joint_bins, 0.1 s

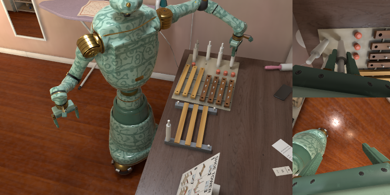R joints -24 11 56 133 141 165 74, 139 -478 120, 0 0 -100, 0 -100 0, 110. L joints 86 98 -107 72 122 -75 14, 255 709 147, 0 0 -100, 37 -93 0, 25. Torso joints 351. Base. Camera 1279 -662 1305, -61 38 -70, 55 83 -3

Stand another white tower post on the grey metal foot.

129 127 128 127 127 127 128 255 131 127 131 140 123 123 146 0 129 128 128 128
